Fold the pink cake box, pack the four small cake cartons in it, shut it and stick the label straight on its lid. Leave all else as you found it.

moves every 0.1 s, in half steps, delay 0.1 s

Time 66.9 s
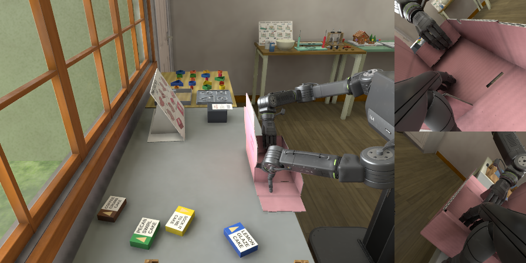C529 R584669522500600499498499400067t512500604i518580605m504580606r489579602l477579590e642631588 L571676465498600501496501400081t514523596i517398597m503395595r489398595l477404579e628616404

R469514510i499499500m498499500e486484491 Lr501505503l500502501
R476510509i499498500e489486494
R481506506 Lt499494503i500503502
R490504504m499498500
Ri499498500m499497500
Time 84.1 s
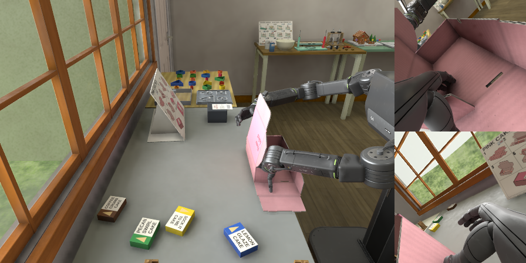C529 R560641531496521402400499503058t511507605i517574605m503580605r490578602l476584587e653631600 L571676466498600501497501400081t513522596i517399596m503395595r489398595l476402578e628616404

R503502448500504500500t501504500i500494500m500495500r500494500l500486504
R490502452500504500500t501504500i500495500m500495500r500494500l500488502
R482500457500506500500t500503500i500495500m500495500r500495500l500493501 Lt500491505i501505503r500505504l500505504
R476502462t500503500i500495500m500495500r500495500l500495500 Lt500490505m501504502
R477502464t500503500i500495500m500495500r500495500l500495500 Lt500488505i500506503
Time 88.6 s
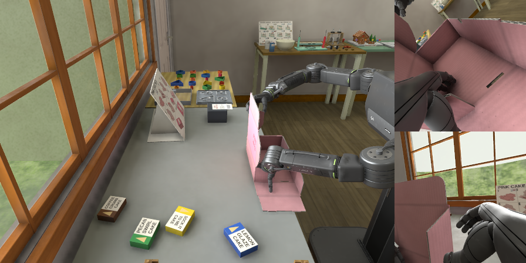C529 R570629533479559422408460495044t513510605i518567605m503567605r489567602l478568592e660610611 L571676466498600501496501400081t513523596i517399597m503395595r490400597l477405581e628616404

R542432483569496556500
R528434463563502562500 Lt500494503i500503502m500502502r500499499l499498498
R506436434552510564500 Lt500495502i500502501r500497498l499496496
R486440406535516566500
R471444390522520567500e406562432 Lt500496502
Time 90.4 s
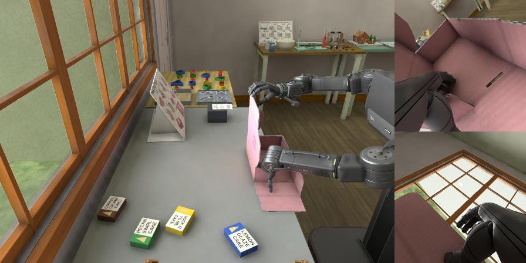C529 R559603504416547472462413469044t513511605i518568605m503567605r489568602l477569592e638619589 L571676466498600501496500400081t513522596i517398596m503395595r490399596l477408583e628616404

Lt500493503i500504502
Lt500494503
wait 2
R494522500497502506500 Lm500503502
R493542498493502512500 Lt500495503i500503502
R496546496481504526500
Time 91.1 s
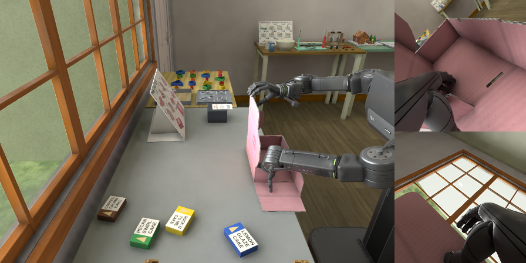C529 R559604504416546472462412470044t513511605i518568605m503567605r489568602l477569592e638620589 L571676466498600500496500400081t513522596i517398596m503395595r490400596l477407582e628616404

R503534494472506537500e530618459
R512530492469506543500e537624449 Lt500495502
R517534492472504540500i500495500e540610449 Lt500496502m500502502
R527542494484502524500 Li500502501
R535548497496500507500t500504500i500495501m500499500r500496500 Lt500497502
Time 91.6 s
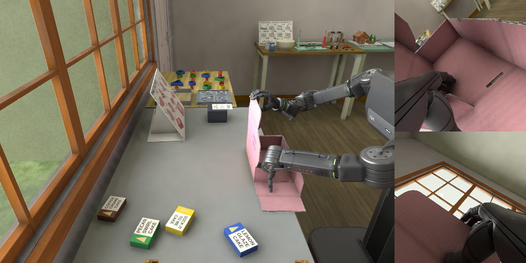C529 R560610503407519469484402488048t513511605i518575605m503567605r489568602l477570592e644642581 L571676466498600501496500400081t513523596i517398597m503395595r490400596l477407582e628616404

R537556498503500494500t500509499i500491501m500497500r500499500l500496501 Lt500499500i501501500r500499499l499494495
R533566500506500489500t501513498i499486501m500494499l500494502 Lr500498498
R521570508508500485500t501516497i499482500m500492499 Lt501498501i501502501r500503502l499500500
R516560515511498482500t500492500i500491500m500499499r501500500l500496501 Lt501496502i501503502l500503502
R508554520515498478500i500494500 Lt500493503i500504502m500503502
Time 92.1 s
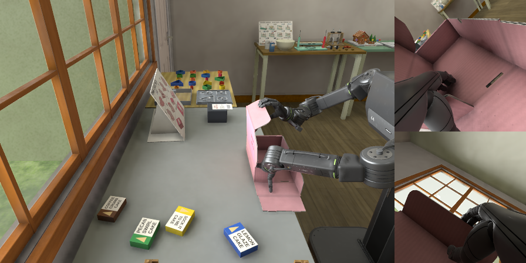C529 R568620503407519469485402487034t513523603i518571605m503568606r489568602l477571592e651649583 L571676466498600501496501400081t513522596i517398596m503395595r489399596l476402578e628616404

R502548523516498476500t499487502r500501500
R497534520512498481500i499494500m500497500 Li500504502
Ri498493500
R494510508i498492500
Ri498492499m499495499r499499500
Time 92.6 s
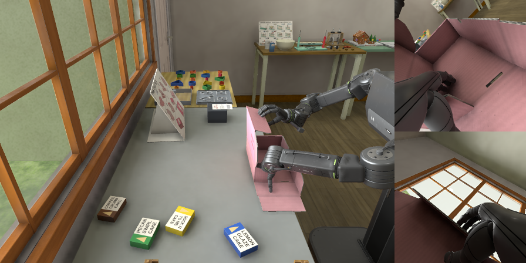C529 R570628506411533470473406478046t513511605i519570606m504571606r490569602l477569592e653646589 L571676465498600501496500400081t513522596i517398596m503394595r489399597l476406581e628616404

Rm499495499r500499500
Rm499495499
Rm499495499
R497500506 Lt501494503
R503474506e490478510 Lt501498502i500501501m500501501r500500499l500497498
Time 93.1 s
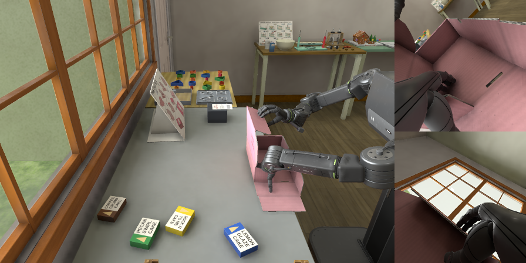C529 R570628506411534470472407477044t513511605i518568605m504569605r490568602l477569592e653646589 L571676465498600501496500400081t513522596i517398596m503394595r489399597l476406581e628616404

R505446506i498494500m499495500e481464515 L503520497t501504498i500495497m500498498r501498497l499492493
R498422504i498495500e471452513 L503496497t500509493i500492494m500495496r501493494l498490490
R497418503m500499501e471450510 L503466497i501492493
R531434504i500498500m501503501e489462518 L509428497t500508492i501492493r500491493l499496495
R571456505i500501500m501504500e512478527 L518398499i500498498r500495496
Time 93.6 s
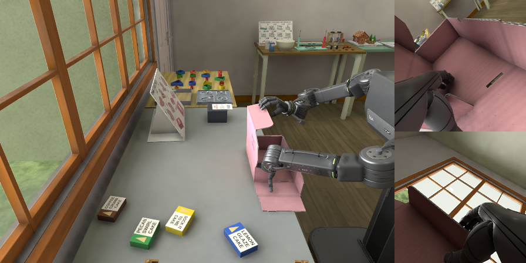C529 R570618507411534470471407478040t513511605i516563605m503564605r490568602l477569592e649639591 L571675465499600499496499400081t513529592i517392592m503391592r490394592l474396572e628615404

R572478507i501504500 L528384501t500501499
R545490504i501505500 L528390501i500501501
L517424501e503460489
Le501480499
hold
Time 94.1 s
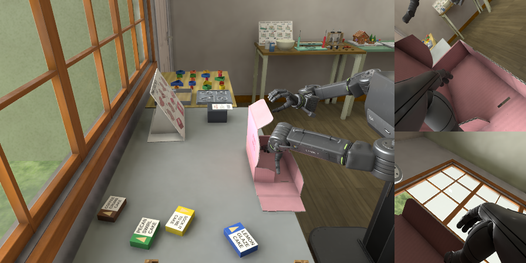C529 R580612508411534470472407478043t513511605i517567605m504568605r490568602l477569592e651636595 L575653465499600500496500400081t513531589i518390590m503390591r490389588l474395571e630604398

hold
hold
L503498500
hold
R503500500
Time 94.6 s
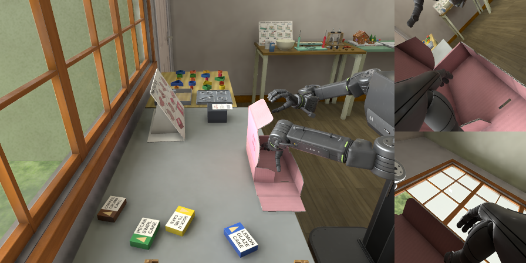C529 R580612507411534470472407478044t513511605i517568605m504568605r490568602l477569592e651636595 L575652465500600500496500400081t513531589i518390590m503390591r490389588l474395571e630603398

R504498502
R507498502 L503500500
hold
hold
hold
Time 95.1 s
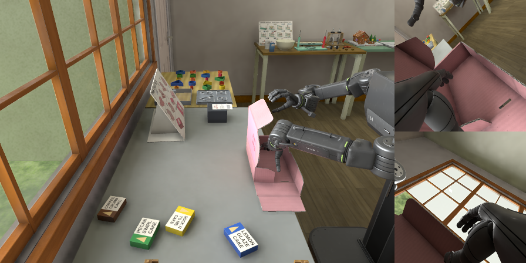C529 R580612508411534470471407478044t513511605i517568605m504568605r490568602l477569592e651636595 L574652465500600500496500400081t513531589i518390590m503390591r490389588l474395571e630603398

B500502500
B498510499
R501498499 B494525498
B491540497
B490549497
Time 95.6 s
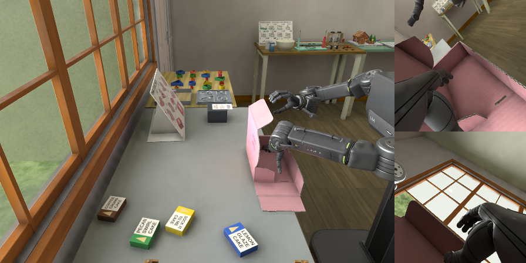C529 R581612503411534470471407479044t513511605i517568605m504568605r490568602l477569592e653636591 L575652461500600499496499400081t513531589i518390590m503390591r490389588l474395571e631603394

B490549497
B491542497
B494528497
hold
hold
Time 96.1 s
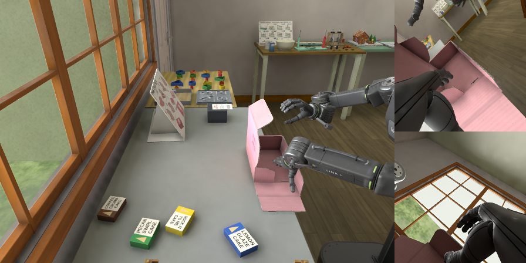C529 R586612480410534472471407478044t513511605i517568605m504568605r490568602l477569592e658636569 L579652438500600500495500400081t513531589i518390590m503390591r490389588l474395571e634603372

hold
hold
hold
hold
hold
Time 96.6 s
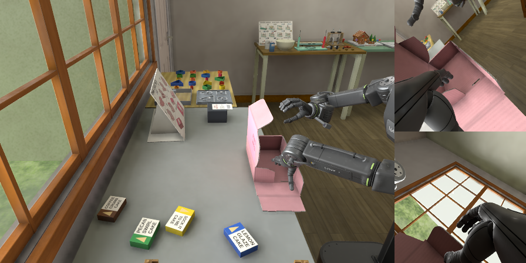C529 R585612482411534471471407478044t513511605i517568605m504568605r490568602l477569592e658636569 L579652440500600500495500400081t513531589i518390590m503390591r490389588l474395571e634603372

hold
hold
Lt500499500i500501501
Lt500495505i500506506m500503503r500501501
Lt502488510i500515511m500510508r500507506l500502503
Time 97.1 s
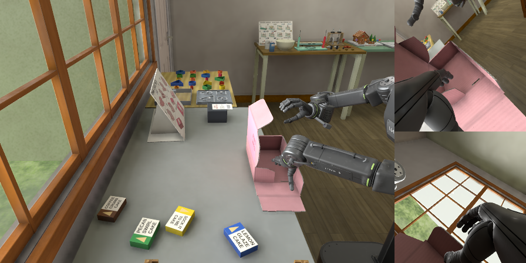C529 R585612482411534471471407478044t513511605i517568605m504568605r490568602l477569592e658636569 L579652440500600500495500400081t513531589i518390590m503390591r490389588l474395571e634603372

Lt500483512i500516511m500513510r499513510l501507508
Lt500484510i500516510m500514510r499515511l502514513
Lm500510506l501511510
Li500505502m500509504r500508505
Lt499498501i500501501m500505502r500506503l501504503
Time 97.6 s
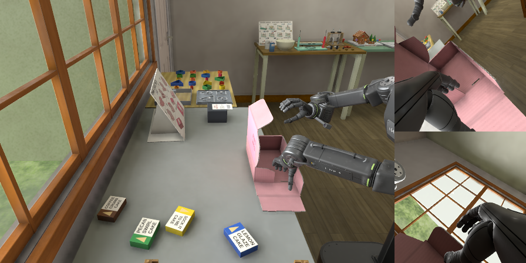C529 R585612482411534471471407478044t513511605i517568605m504568605r490568602l477569592e658636569 L579652440500600500495500400081t513512603i518411604m503406603r489405600l476408583e634603372

Rt500499500l500501500 Ll501504502
R494508508503504494500t500494500i500506500m500506500r500506500l500506499 L520498503509484497500l501503502
R478522520508508485500t500488500i500512500m500511500r500512500l500510498 L546498509524458494500
R462546538518514469500t500484500i500516500m500516500r500514500l499513496 L570498516537436493500
R449570556527518453500t500483498i500516499m500517500r500516500l499512495 L584496523544426489500
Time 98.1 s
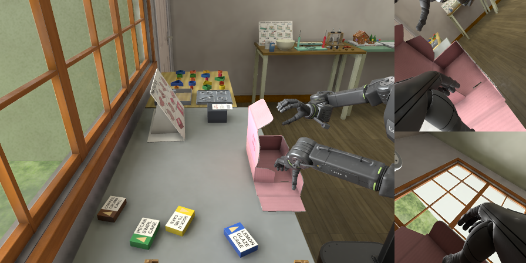C529 R583615485412540475466409477059t512503605i517576605m503575605r490576602l477578591e658635569 L583652441501600507509507401081t512510603i518411604m503410605r489410602l476412585e636604368

R450586563533518442500 L583494527544428489500e569496427
R460588562533512439500r500507500l500505497 L575496528540436490500e556484445
R473584556532506440500l500502499 L567496531536444491500e542484460
R486580549529498440500 L567496533534448490500e541534470
R499576540526490437500 L567494536536448488500e539570477
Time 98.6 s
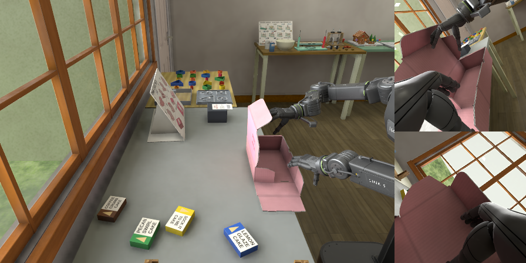C529 R574634498435576496431438463080t512489603i517589604m503590605r489590602l477587586e656624574 L599652447497594535556531423081t512510603i518411604m503410605r489410602l477412586e650603353

R510572534523484434500 L564496533536446488500
R526568525519472430500 L563512523536440480500
R536564518512460425500 L567532514538436467500
R532572508504456434500 L566552501537434455500
R517586498498462448500 L560564491533436447500
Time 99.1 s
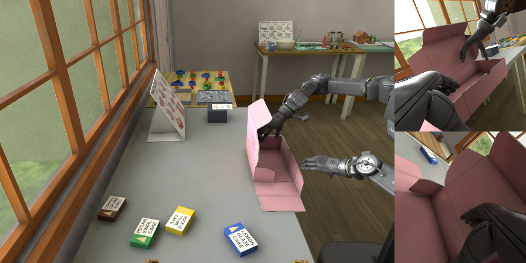C529 R579651504480598502420485442080t512489603i517589604m503590605r489590603l476588586e654614575 L613654454492583555586534462081t512510603i518411604m503410605r489410602l477412586e660621349

R496600496495474469500 L530576480525446444500
R480604497 L502584473513458444500
R477588499e485534475 L489564477506474459500
R486568500e488522481 L493536487
R494546500500500500500e493516487
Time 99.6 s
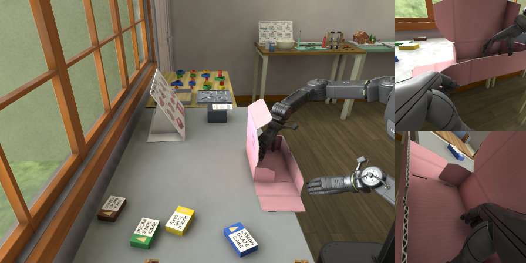C529 R577671504499600499428498431080t512489603i517589604m503590605r489591603l476588586e650619570 L617669450501576565600501497081t512510603i518411604m503410605r489410602l477412586e666632350

R500532500
R504524502
hold
Rt501501501 L496500501
hold
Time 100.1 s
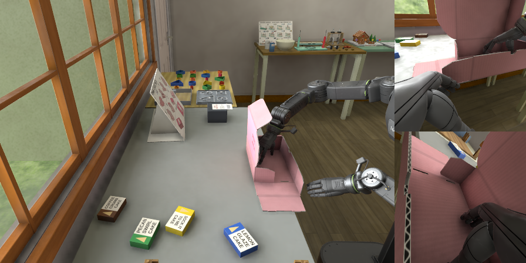C529 R577674503497600498428497431080t512488603i517589604m503589604r489590603l476588586e650620569 L617670449501576564600500498081t512510603i518411604m503410605r489410602l477412586e666632350

Rt502503501m500501502
hold
hold
Rt502503501 L497500500
L494502500
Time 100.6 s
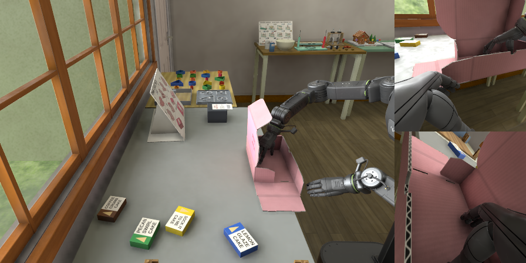C529 R577674503497600498428496431080t512488603i517589604m503590605r489590603l476588586e650620569 L617670449501577564600500498081t512510603i518411604m503410605r489410602l477412586e666632350

Rt502504501
hold
L499500501
Rt502505502
Rt503505502m500501502
Rt503506502
hold
Rt503506501
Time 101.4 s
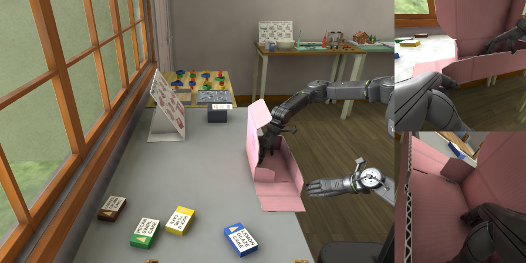C529 R577674504497600498428496431080t512489603i517589604m504590605r489591603l476588586e650620569 L617670449501577564600500498081t512510603i518411604m503410605r489410602l477412586e666632350

hold
Rt503507502
Rm499500501
R501524499
Rt503506501m499500500
Rt503506501
Rt503505501
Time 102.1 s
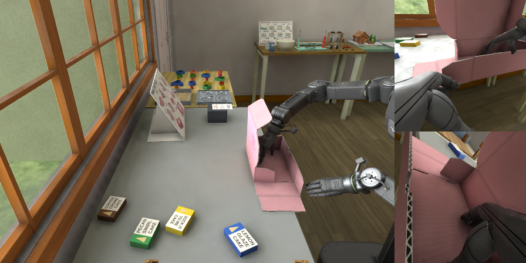C529 R577674504497600498428496431080t512489603i517589604m503590605r489591603l476588586e650620569 L617670449501577564600500498081t512510603i518411604m503410605r489410602l477412586e666632350

hold
hold
hold
Rm499499501
hold
hold
Rm499499502
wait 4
Rm500498501
hold
Rt504504500
hold
hold
Rt504505501m499498502 L480498491t500496501i500504501m500502500r500501500l500501500
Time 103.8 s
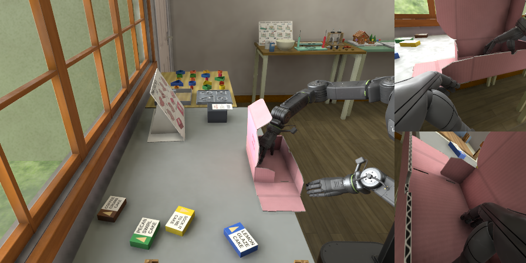C529 R577674504497600498428497431080t513489602i517589604m504590605r489591603l476588586e650620569 L617670449501577564600500498081t512510603i518411604m503410605r489410602l477412586e666632350

L462496483t500491501i500508501m500506500r500505500l500503502
L454496483499500499500
L455496490t500494500i500506500m500506500r500504500
L458496496t500495500i500505500m500506500r500504500l500502501
L459494500t500494500i500505500m500506500r500504500l500503502
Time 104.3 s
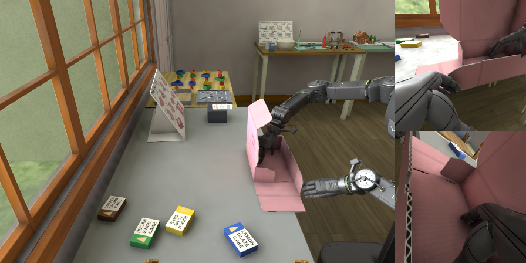C529 R577674504497600498428496431080t513488602i517589604m503590605r489591603l476588586e650620569 L611669447502577564600500498071t513501604i518419605m503416605r489415602l477415587e664630350

L457494504t500494500i500505500m500505500r500504500
L456494508t500494500i500505500m500505500r500504500l500503501
L453492517t500494500i500505500m500505500r500504500l500504502
L448488527t500495500i500505500m500505500r500504500l500505502
L451484541t500495500i500505500m500505500r500505500l500506502
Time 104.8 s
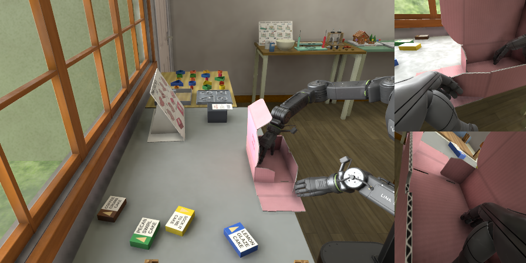C529 R577674504497600498428496430080t513488602i517589604m503590605r489591603l476588586e650620569 L602668448502577564600500498054t513493604i518427605m503427605r489421602l477421590e659630353

L454480554t500496500i500505500m500505500r500505500e449508545
L467478564t500496500i500505500m500505500r500505500l500506500e447506549
Rm499497501 L476478569t500497500i500505500m500505500r500505500
L491484569t500497500i501505500m500505500r500505500l500503500
L499492566t500497500i501505500m500505500r500505500l500505500
